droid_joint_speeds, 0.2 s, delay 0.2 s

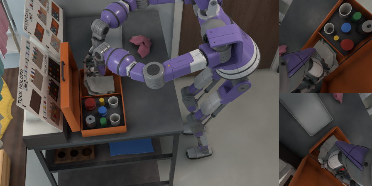R joints 102 20 -81 66 75 -70 -144, 671 -50 946, 78 25 -57, -60 2 -80, 0, tips 15 39 126, 21 51 126, 4 48 126, -12 47 121. L joints 104 18 -87 65 79 -67 -142, 669 30 942, 78 -25 -57, 60 2 80, 0, tips 13 -38 125, 22 -48 125, 3 -49 126, -13 -47 121. Torso joints 448. Base. Camera 541 1307 2507, -6 -58 -81, -99 13 -2

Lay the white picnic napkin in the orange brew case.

[-0.06, 0.07, -0.03, 0.22, -0.02, -0.05, 0.17, 0.99, 0.000, 0.000, 0.000, 0.000, 0.000, 0.000, 0.000, 0.000, 0.000, 0.000, 0.000, 0.000, -0.05, 0.06, 0.00, 0.16, -0.01, -0.10, 0.10, 1.00, 0.000, 0.000, 0.000, 0.000, 0.000, 0.000, 0.000, 0.000, 0.000, 0.000, 0.000, 0.000, 0.003, 0.000, 0.000, 0.00]
